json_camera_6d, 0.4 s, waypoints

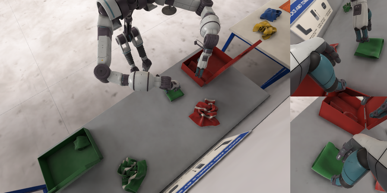R 223 -51 1200, -5 48 88, 88 -39 26, 51, tips 22 22 153, 30 94 154, 6 94 154. L 436 -209 1140, 7 42 90, 24 -89 39, 55, tips 21 -20 153, 30 -95 154, 6 -96 155. Base. Camera 1988, -7 -42 -90
{"right": {"position": [0.223, -0.051, 1.200], "rotation": [-0.466, -0.788, 0.403, 0.884, -0.390, 0.259], "gripper": 0.051, "thumb": [0.022, 0.022, 0.153], "index": [0.030, 0.094, 0.154], "middle": [0.006, 0.094, 0.154]}, "left": {"position": [0.436, -0.209, 1.140], "rotation": [-0.967, -0.192, 0.166, 0.244, -0.887, 0.393], "gripper": 0.055, "thumb": [0.021, -0.020, 0.153], "index": [0.030, -0.095, 0.154], "middle": [0.006, -0.096, 0.155]}, "base": [0.000, 0.000, 0.000]}

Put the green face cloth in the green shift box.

{"right": {"position": [0.216, -0.026, 1.242], "rotation": [-0.446, -0.799, 0.404, 0.835, -0.534, -0.134], "gripper": 0.051, "thumb": [0.022, 0.022, 0.153], "index": [0.030, 0.094, 0.154], "middle": [0.006, 0.094, 0.154]}, "left": {"position": [0.435, -0.209, 1.140], "rotation": [-0.967, -0.192, 0.166, 0.244, -0.887, 0.392], "gripper": 0.055, "thumb": [0.021, -0.019, 0.153], "index": [0.030, -0.096, 0.154], "middle": [0.006, -0.096, 0.154]}, "base": [0.000, 0.000, 0.000]}
